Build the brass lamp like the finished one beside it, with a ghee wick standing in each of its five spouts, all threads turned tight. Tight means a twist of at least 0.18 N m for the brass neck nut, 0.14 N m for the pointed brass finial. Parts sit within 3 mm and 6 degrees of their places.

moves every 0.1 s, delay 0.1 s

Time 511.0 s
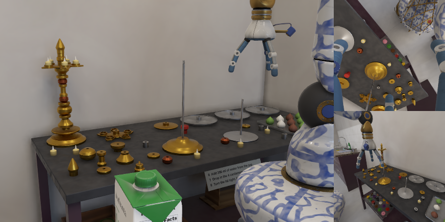C514 R571534525500600500435501424142t500418647i571541647m429541647e589460446

hold
B502499500
B509498500
B518496500
B527494500
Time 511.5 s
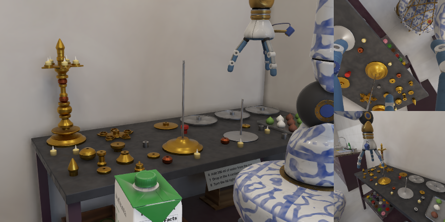C514 R569534528500600501435501424142t500418647i571541647m429541647e587460449

B534493500
B539492500
B543491499
B545490499
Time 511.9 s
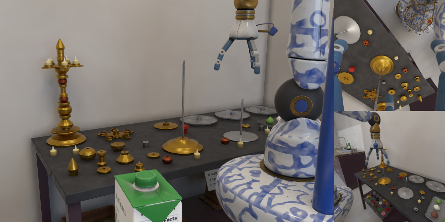C514 R560534539500600501435501424142t500418647i571541647m429541647e580460458

B544490500
B542490500
B539491500
B533493500
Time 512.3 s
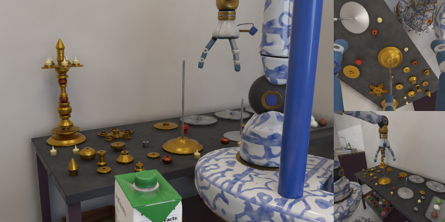C514 R549534555500600500435501424142t500418647i571541647m429541647e568460474

B526495500
B517496500
B508498500
hold
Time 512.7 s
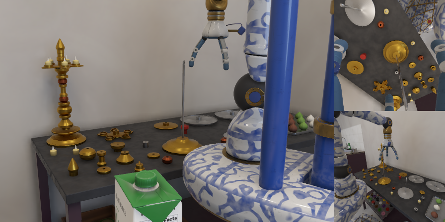C514 R542534563501600500435501424142t500418647i571541647m429541647e561460484

hold
hold
hold
hold
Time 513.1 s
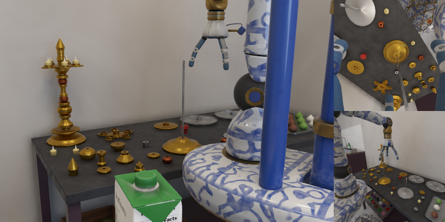C514 R543534563500600500435501424142t500418647i571541647m429541647e560460484

hold
R499499501
R497497506502502498500
R493493513505505494500
R487491521507508491500
R480492529508510490500e463504514
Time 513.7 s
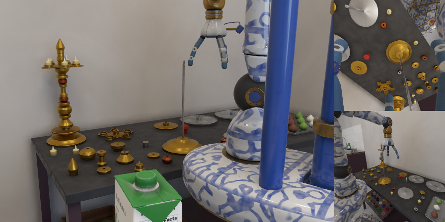C514 R541532566504600504433506426142t500418647i571541647m429541647e557460485

R473497536509512489500e458508522
R469506543510513489500e457513531
R463518547510514491500e458519540
R461532550508515494500e462526549
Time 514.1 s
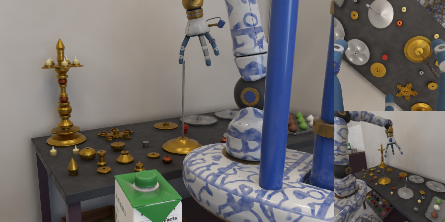C514 R531531581522597514424526441142t500418647i571541647m429541647e539463494

R462547551506516497500e470533557
R466560549504517502500e481538561
R473568545502518507500e494543561
R480570540501520510500e505545559
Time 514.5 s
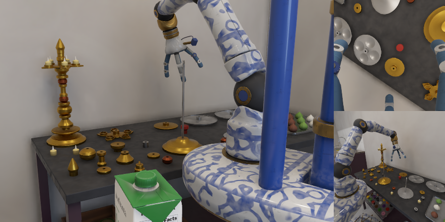C514 R516550603531594514414534463142t500418647i571541647m429541647e526478519

R487567535499522513500e515546553
R493559529499522515500e521542546
R499550525498521515500e524538536
R502538520498519513500e524533528
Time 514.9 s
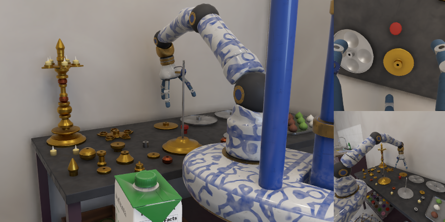C514 R509579618518598505402519492142t500418647i571541647m429541647e531498543

R503528516499516511500e521525519
R503517510500511508500e515514511
R502508504500505504500e508506505
hold
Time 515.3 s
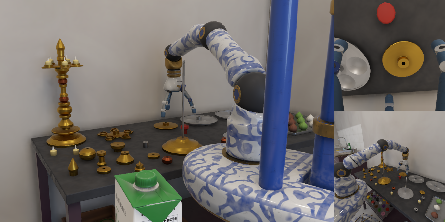C514 R510592624503600500401503516142t500418647i571541647m429541647e539510552

hold
hold
R499499501t500501500i499499500m501499500
Rt500505502i493496503m507496503
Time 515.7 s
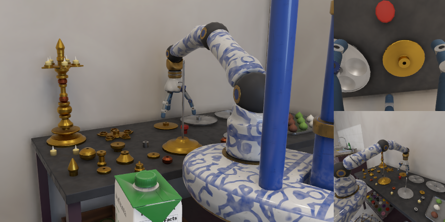C514 R510593625502600500401502517142t500418647i571541647m429541647e540510552

R499500501t500502500i499499500m502499500
Rt500504501i495497502m505497502
Rt500499499i502501499m498501499
Rt500502501i497499501m503499501
R500501499500501500500t500498499i502502498m497502498
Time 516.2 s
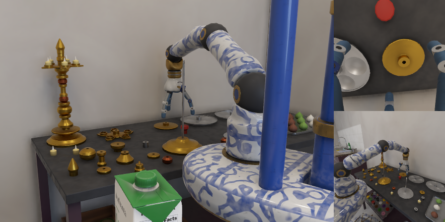C514 R510593625502600500401502517138t500422648i566538648m434538648e539511552

R500508499
R501517499
R501525499
R501529499i501500500
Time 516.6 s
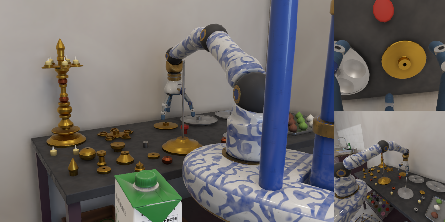C514 R510596625502600500402502518142t500421647i568540647m431540647e539512553

R500526499
R500518499t500504500i497498500m503498500
R500510500t500509500i492495500m508495500
R500504500t500512500i490494500m511494500
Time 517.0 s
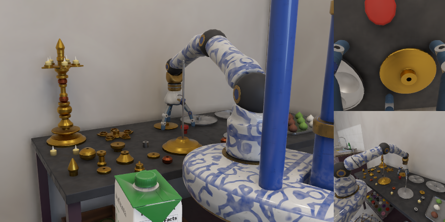C514 R510607624502600500402502518141t500421647i568539647m432539646e539516554

Rt500510500i490494500m510494500
Rt500507500i501501500m505497500
Rt500504500m501500501
R501500500t500495500i495498501m505498501
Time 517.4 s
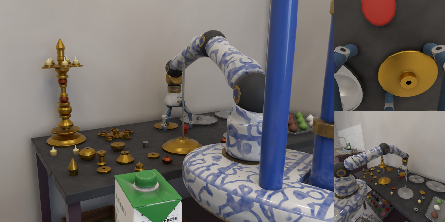C514 R510608624502600500402502518121t500435647i561534646m439535646e539517554

Rt500496501i488494502m510494502
R500501500t500502502i483490502m516491502
Rt500508502i481490502m519490502
Rt500507501
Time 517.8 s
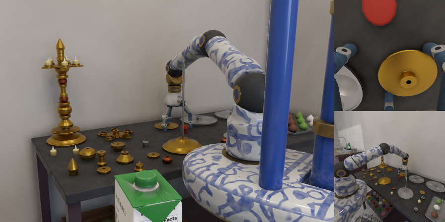C514 R510608624502600500402502517121t500433648i561533647m440534646e539517554

hold
hold
R501493500
R501482499
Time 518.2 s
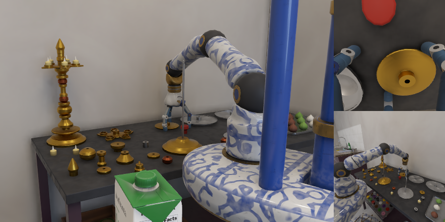C514 R510608624502600500402502517115t500438649i560531647m440532647e539517554

R501467497500500501500m518494501
R501459493500502501500i482496501
R502455485500504502500
R503454476500506503500
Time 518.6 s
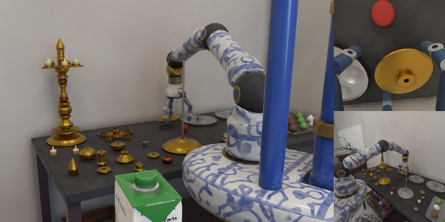C514 R511596623502600500402502519112t500440649i560528647m440528647e540509552

R504453470501508503500
R504453468500508503500
R504453469500508503500
R505454469500508503500
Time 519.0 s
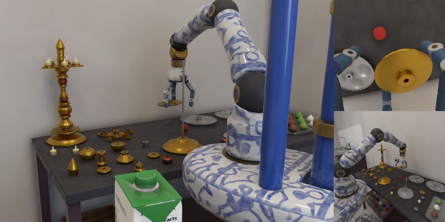C514 R512577611498600502404497529112t500440649i560527647m440528647e545489540

R505454468500508503500
R504453469500508503500
R504453469500508503500
R503467478500506502500
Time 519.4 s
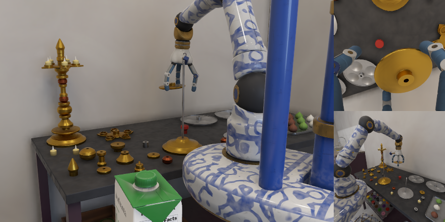C514 R514558598494600504409493540112t500440649i560527647m440528647e549475524

R501486491
hold
hold
hold
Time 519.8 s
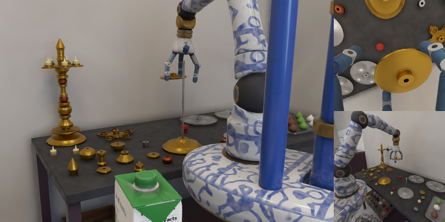C514 R514550593492600504411491545112t500440649i560527647m440527647e550470517

R500500500
hold
hold
hold
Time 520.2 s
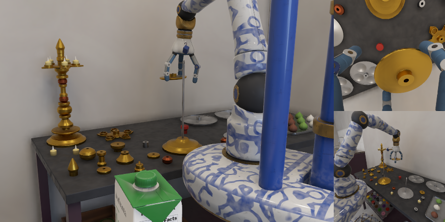C514 R514550593492600504411492545112t500440649i560527647m440527647e550470517

hold
hold
R502487492501502501500
R503476484501504501500
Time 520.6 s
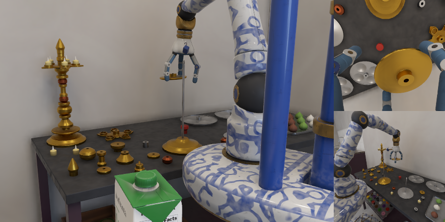C514 R514550592492600504411491545112t500440649i560527647m440527647e550470517

R504467477501505502500
R504463475501506503500
R505460470501507503500
R505459465501508503500
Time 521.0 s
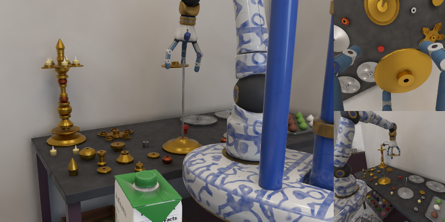C514 R516535583490599507416488552112t500440649i560527647m440527647e552465505

R506464461501508502500
R506471461501507502500
R505479468501505502500
R504486478501504501500
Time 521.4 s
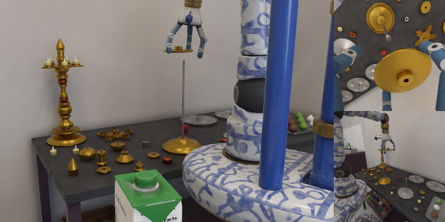C514 R518521566487599511423483561112t500440649i560527647m440527647e554460486

R502493489
hold
hold
R500499500
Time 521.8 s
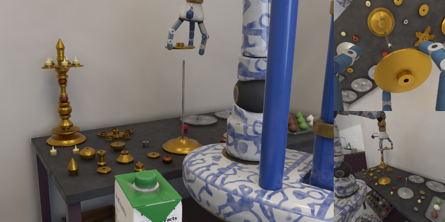C514 R518519562487598512424483563112t500440649i560527647m440527647e554460478

hold
hold
hold
hold
hold
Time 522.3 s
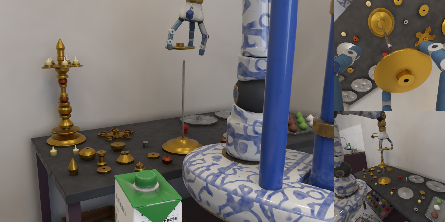C514 R518519562487599511424483563112t500440649i560527647m440527647e554460479

hold
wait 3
R501500499
R503504492
R505508484499500500500
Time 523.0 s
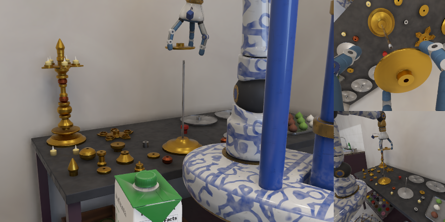C514 R519520561487599511424483563112t500440649i560527647m440527647e554460477

R506511479
R506512480499500500500
R505510486
R502508494
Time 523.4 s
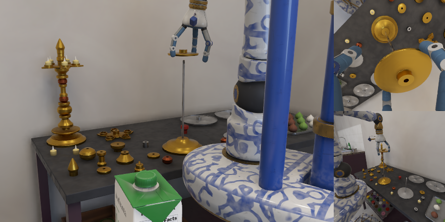C514 R521525553487599510424484563111t500440649i560527647m440527647e555460471

R501508499
R500510500
R500515500
R500522500
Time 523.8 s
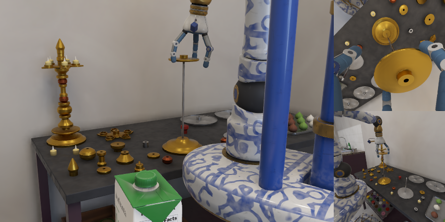C514 R521530553488599510424484563111t500440649i560527647m440527647e555460470

R501533500502500502500
R501541500503500504500
R501545500503500504500
R501546500503501502500
